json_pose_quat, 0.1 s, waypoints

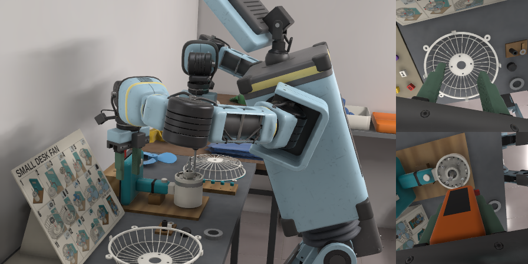R 322 -53 270, 0 -1 -100, -100 0 0, 42. L 433 292 232, 0 0 -100, -43 -90 0, 48. Base. Camera -2 1669 734, 18 -95 -26, -98 -19 5
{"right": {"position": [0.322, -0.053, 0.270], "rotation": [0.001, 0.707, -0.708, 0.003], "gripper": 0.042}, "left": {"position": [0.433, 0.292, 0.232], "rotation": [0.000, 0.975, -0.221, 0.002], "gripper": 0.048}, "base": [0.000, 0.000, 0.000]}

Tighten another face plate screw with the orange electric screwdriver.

{"right": {"position": [0.322, -0.053, 0.253], "rotation": [0.001, 0.708, -0.707, 0.004], "gripper": 0.025}, "left": {"rotation": [-0.002, 0.976, -0.219, 0.002]}}
